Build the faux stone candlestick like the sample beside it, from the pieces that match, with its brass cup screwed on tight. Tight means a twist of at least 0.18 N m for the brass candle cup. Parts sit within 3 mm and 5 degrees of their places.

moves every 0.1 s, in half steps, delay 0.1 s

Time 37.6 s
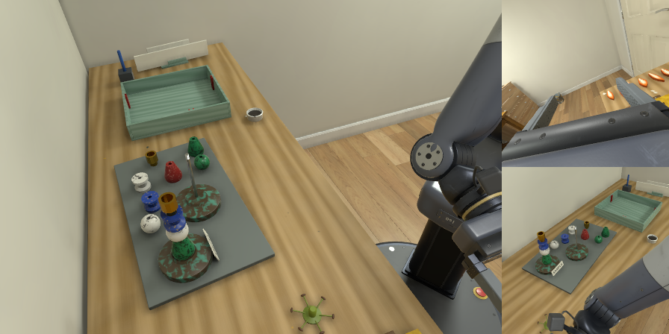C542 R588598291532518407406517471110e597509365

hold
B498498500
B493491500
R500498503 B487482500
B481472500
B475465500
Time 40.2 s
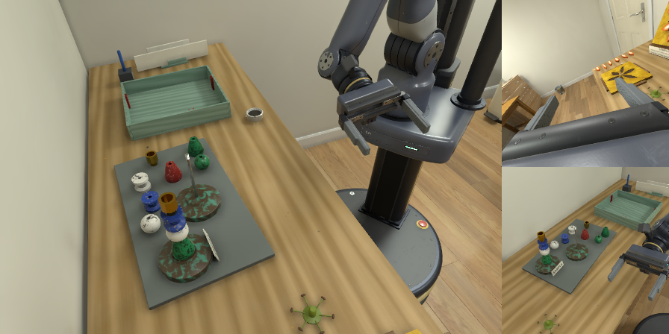C542 R561599374529520406405517475098e573510446

R425530558510518502463
R417534563513520502500
R415534564513522502500
R414534566513522502500
R414536566513522502500
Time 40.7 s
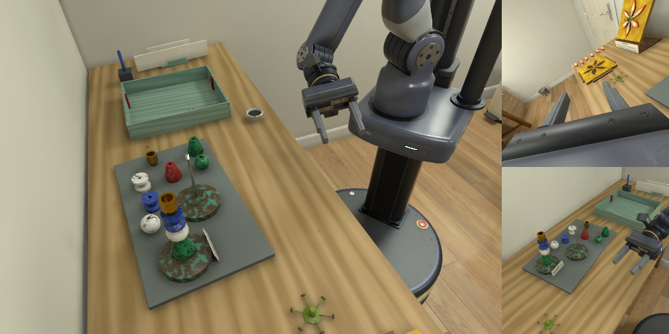C542 R539608391511531405402517495061e564512453

R414536566513522502500
R414536568514522501500
R415534567514520501500
R415532564513520502500
R414536566513522502500
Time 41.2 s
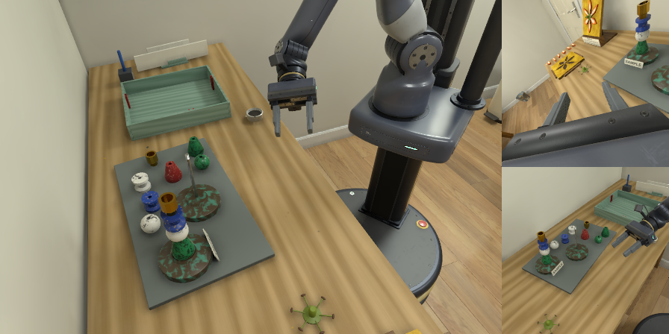C542 R519617407494541409402516513061e557515460

R414536566513522502500
R417534566513522502500
R415534567513522502500
R415536567513522502500
R415536567513522502500
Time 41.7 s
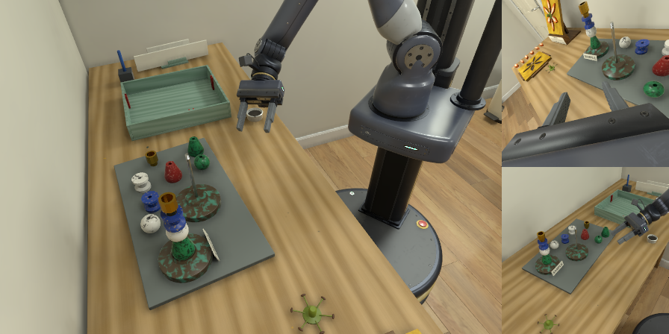C542 R493628427474551418407511536061e546522470

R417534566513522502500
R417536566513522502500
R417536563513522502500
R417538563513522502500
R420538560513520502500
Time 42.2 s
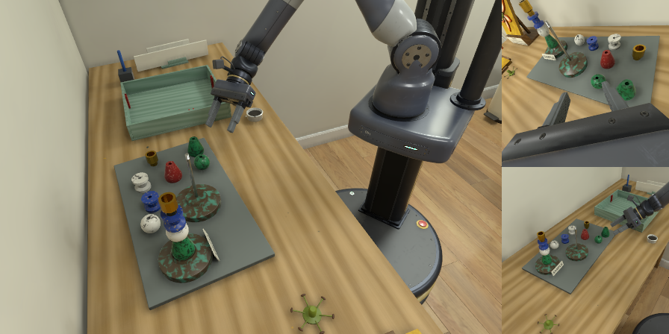C542 R472637442460558430415506553061e539529474

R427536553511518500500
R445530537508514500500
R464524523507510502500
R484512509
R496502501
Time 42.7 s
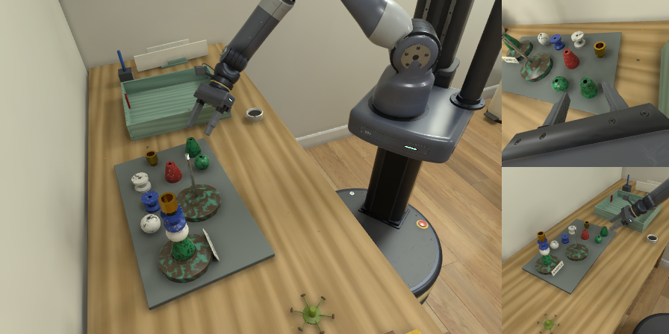C542 R456646453451563440423500563061e531538478

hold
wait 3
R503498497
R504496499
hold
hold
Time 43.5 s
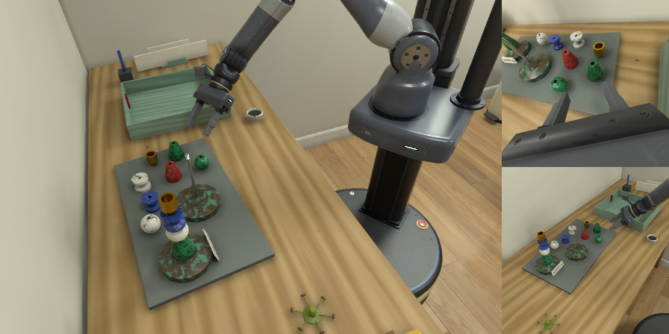C542 R456645453451563440423500564061e532538478

R501500499
hold
R493502495500502500500
R476508489499504501500
R458518478499506501500
R443526471499506501500
R439532466497506503500
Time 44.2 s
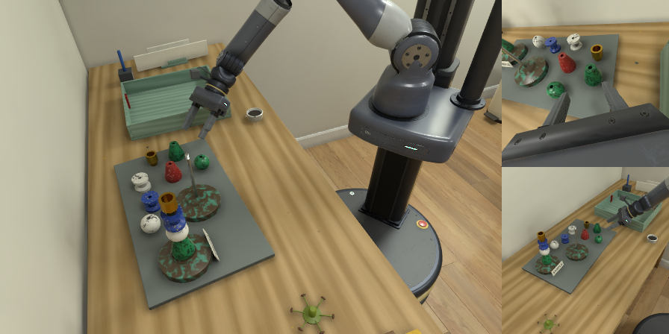C542 R451647451449563441425500566061e529541476

R448538469497506503500
R462536473499504501500
R475530479
R488520490500502500500
hold
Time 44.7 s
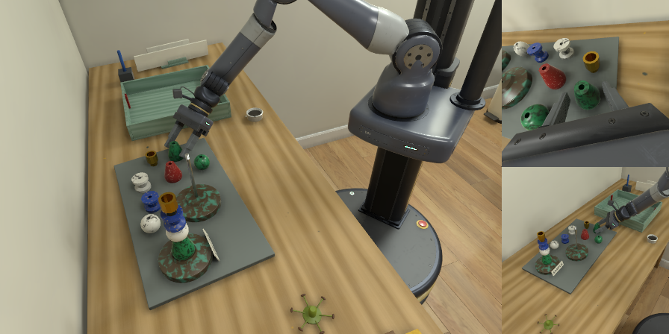C542 R438657443446562442427501568061e520553471

hold
hold
R503498500500500500474
hold
hold
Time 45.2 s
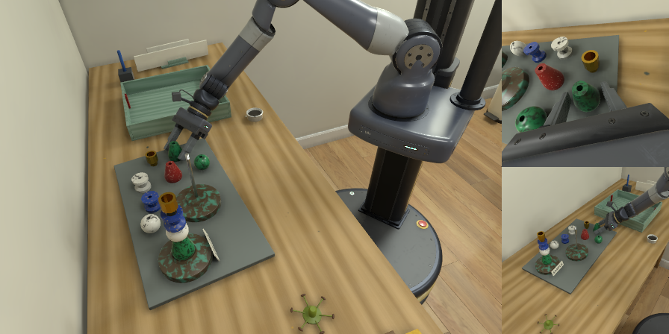C542 R438658443446562443427501569049e520554471

hold
hold
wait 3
R503474497
R505446493500498500500
R511420482501496499500
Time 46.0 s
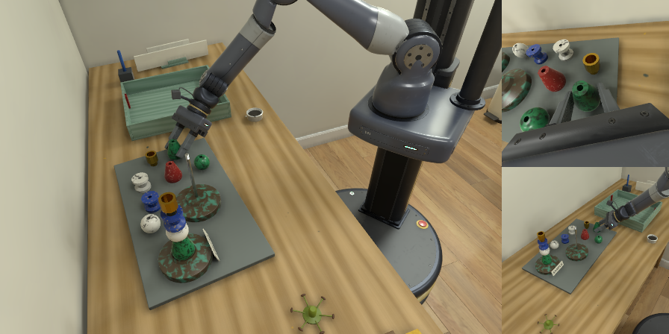C542 R438653442446562442427501569044e522550470

R515406470501494499500
R522406453501494499500
R527412440501494499500
R531422428503492497500
R535428419503492497500
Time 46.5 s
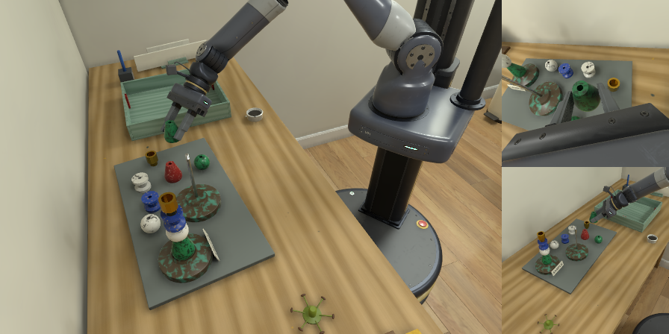C542 R444629428451564441423501564044e534533463

R538438417501492499500
R540442414501492499500
R539448412501494499500
R538456414501494499500
R536468421501494499500
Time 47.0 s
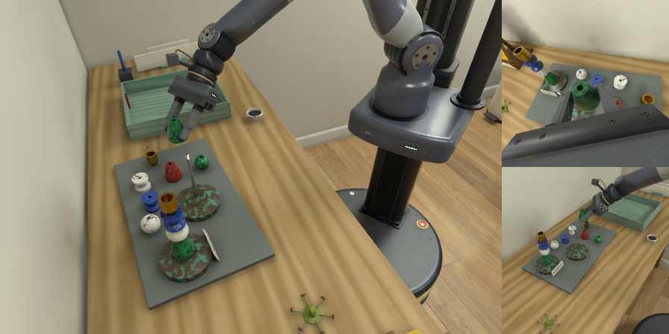C542 R453616407455566440420500560044e544524454

R533482429503494497500
R523504451
R511518474500496500500
R505516490
hold
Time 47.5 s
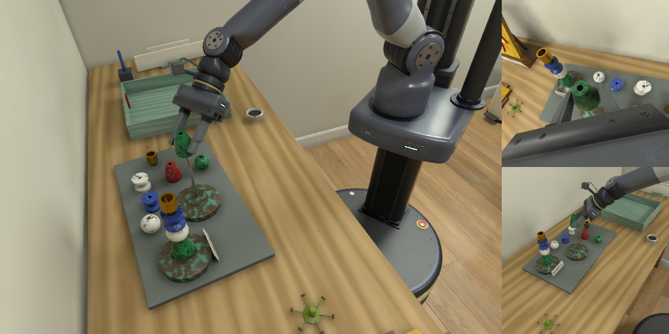C542 R459615394458567439417500556044e547522447

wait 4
R501498501
hold
hold
R500500503
R501502504
R501506504
R501508501
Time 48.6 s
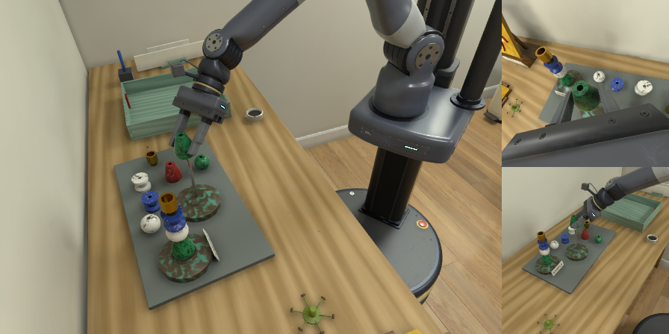C542 R459616394459567439417500556044e547523447

R500510500
R501510499
R500510500
R500510500
R500510500
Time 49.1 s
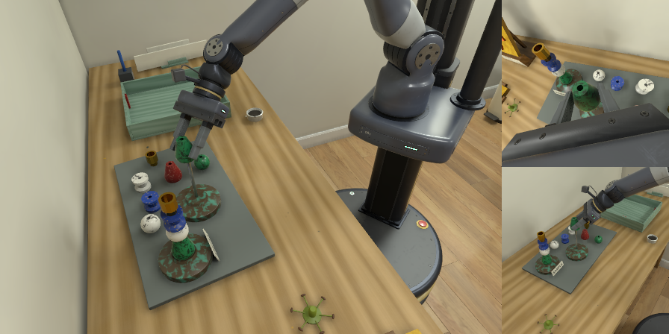C542 R459619394459567439417501556044e545524447

R501510501
R501508501497500503500
R501508501496500504500
R503506503496500504500
hold
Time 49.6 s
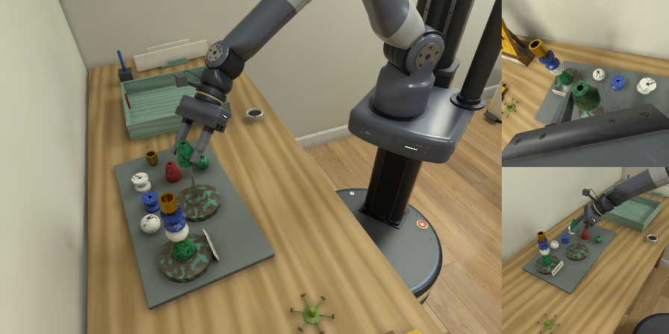C542 R459622394457565437417500556044e544526447

R501498501
hold
hold
R500512503497502503500
R500528503494502505500
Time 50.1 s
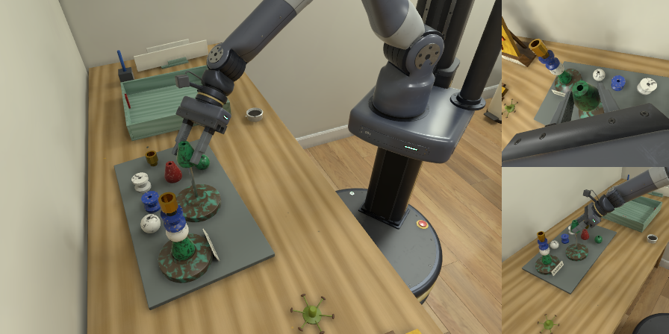C542 R459622394457564436417500556044e543526447

R501548501496500504500
R501560501
R501572501
R501574501
R501570501
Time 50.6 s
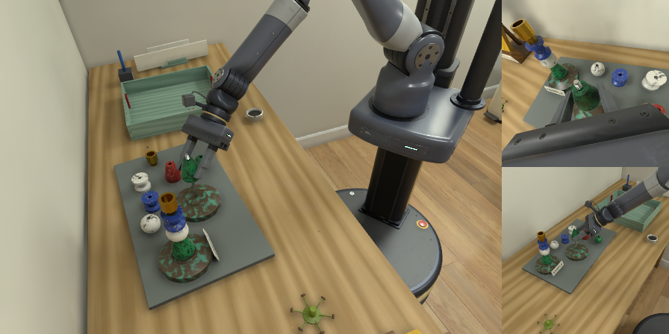C542 R459638394455561435417500556044e534535445

R501560501
R501542501
R501528501500500500516
R501512501
R501502501
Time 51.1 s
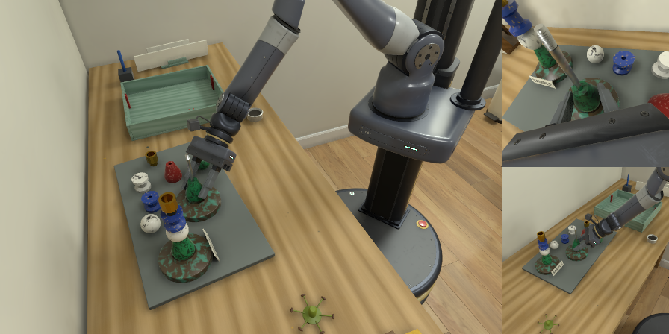C542 R459651394455561435417500556049e529543443

hold
hold
hold
R512486519
R524474541
R528462563500498500500
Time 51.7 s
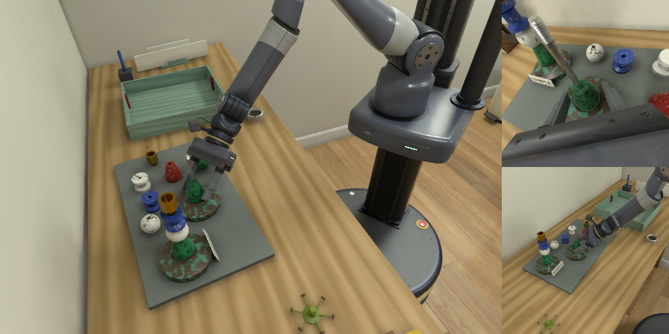C542 R460650395455561435417500557060e529541444

R522460577501496499500
R497466576501492499500
R466480564501490499497
R437498538503488497500
R420506514506486497500
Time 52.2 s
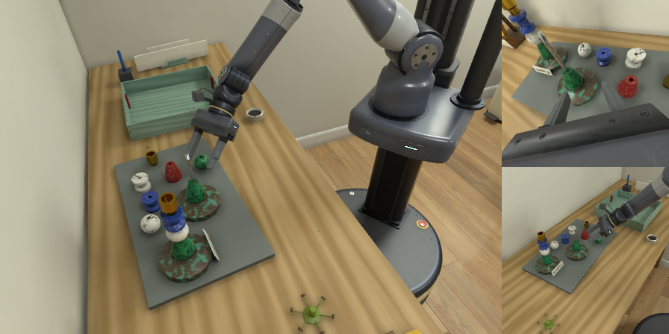C542 R459641415460563433414500551057e530537458

R423506473506484497500
R438498438506484497500
R454494412504484499500
R467492402504486499500
R473498400504486499500
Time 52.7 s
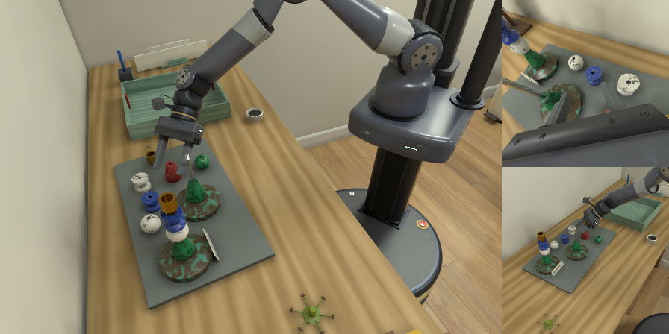C542 R442642401472567431407501538057e522550449

R478504408503488500500
R486514431503492500500
R492516456
R497512481
hold
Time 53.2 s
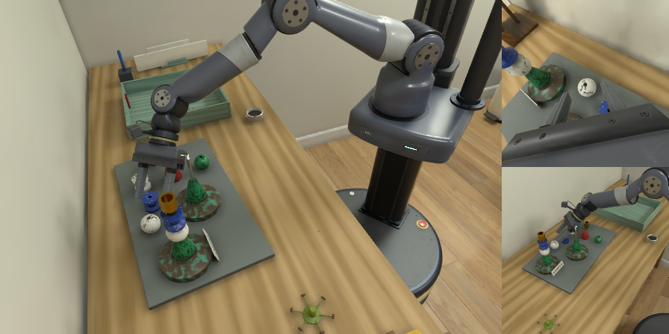C542 R437645383478570432405500531057e520559441

R501496501
R501496501
hold
hold
R499514493
R496530484
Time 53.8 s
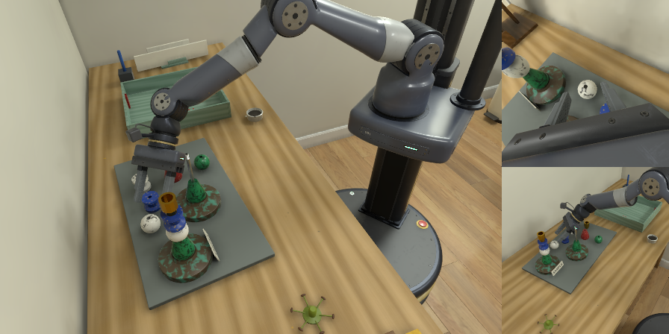C542 R437647382478569431405500531057e519561440

R495544477
R494548476
R494542479
R496528484
R499512493
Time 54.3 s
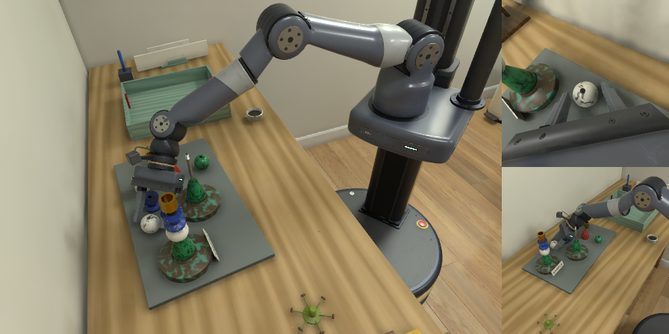C542 R435658376478570431405500531057e516572437

hold
hold
R503498503500498500475
hold
R501498501
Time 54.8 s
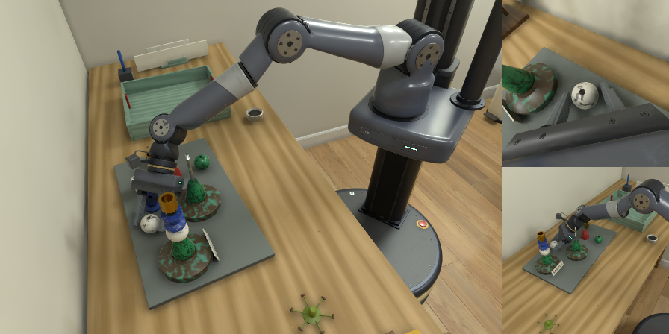C542 R435659376479569431405500530051e516573437

hold
hold
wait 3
R500474506500502500500
R498448513
R493426531500504500500
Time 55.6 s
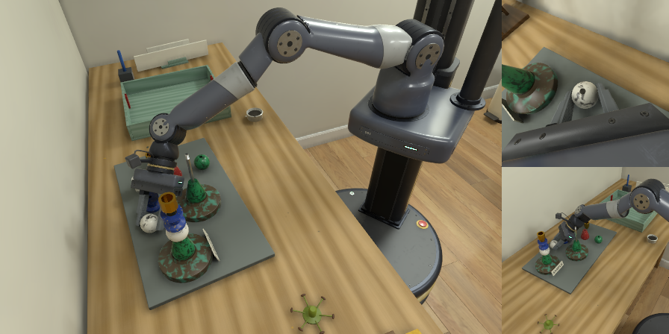C542 R434655377478569431405500531043e517569438

R489420548501506499500
R483420564504506499500
R484426574504508499500
R500426571501510499500
R523426558501510499500
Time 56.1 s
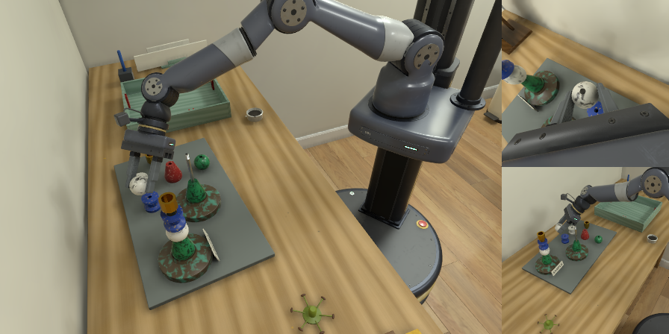C542 R430637390475571434407500536043e520557445

R548424535504510499500
R570428511504508499500
R584434494504508499500
R585446487504508499500
R580464484504508499500
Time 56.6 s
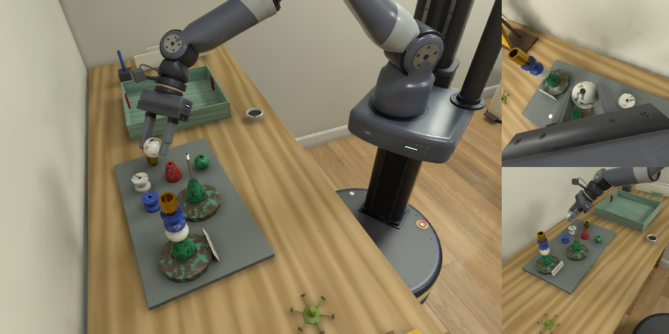C542 R446616397469573439411500545043e538530448

R570480485503506497500
R549502491501504499500
R526518495
R511516498
hold
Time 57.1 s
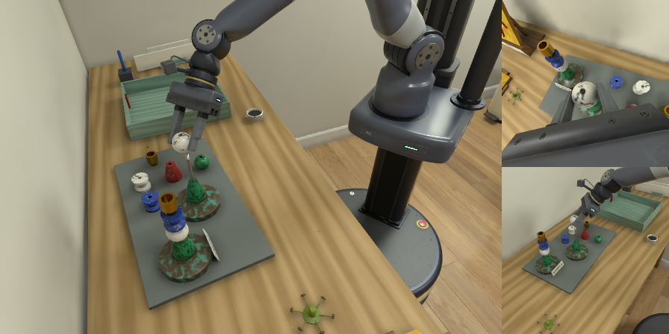C542 R460615394467575442413500549043e546524447

hold
hold
R501500501
R500504500
R500506500
R500508500
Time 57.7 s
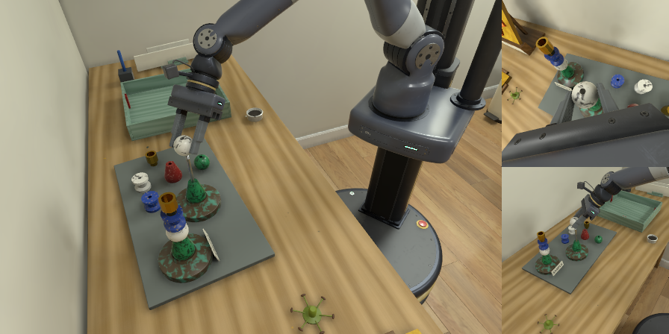C542 R460617394467574442413500548043e546524447

R501510501
R501512499
R501510499
R501510499
R500508500
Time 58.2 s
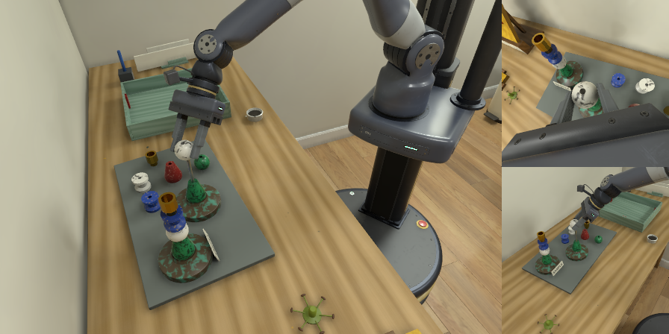C542 R460620394467575442413500549043e544525446

R500508500499502501500
R501508501497502503500
R501510501496500504500
R501508501
R501502501499500501500
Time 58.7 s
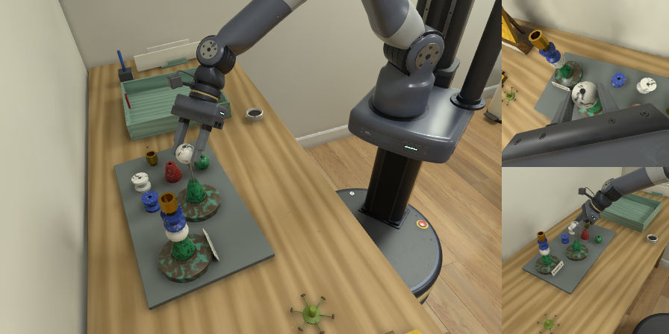C542 R460622394466573440413499549043e543526446

hold
hold
R501510501496500501500
R501524501493500504500
R501540501
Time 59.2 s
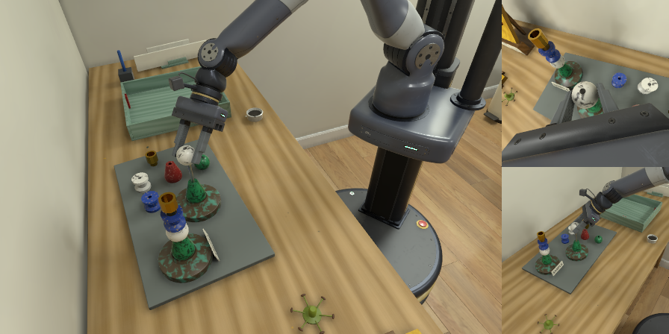C542 R460625394465570438413499549043e542527447

R501546501
R501550501
R501544501
R501536501
R501522501500500500515
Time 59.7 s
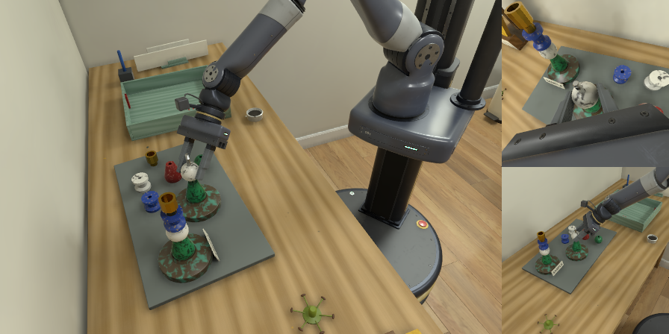C542 R460637394464570438413499549043e536533445

R503510500
R503502500
hold
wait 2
R510486520499502501500
R519474545
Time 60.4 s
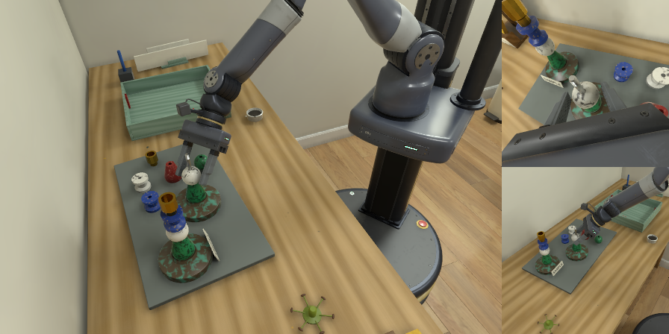C542 R460639394464570438413499549058e535534445

R517470569497504500500
R504476578497506500500
R479490568496508501500
R453506543497508503497
R430518504497510503500
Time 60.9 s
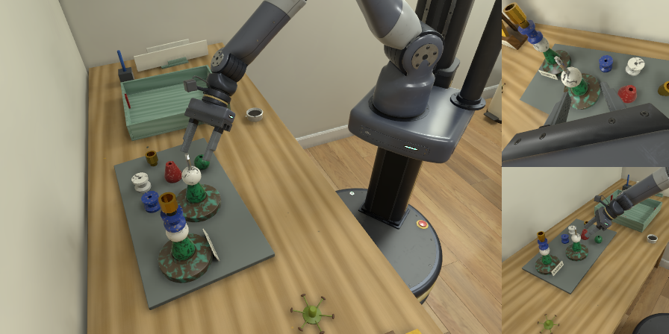C542 R459633412460567438416500554058e537531455

R418522472497512503500
R419526453496510501500
R427530447496508501500
R447530457497506503500
R467526470
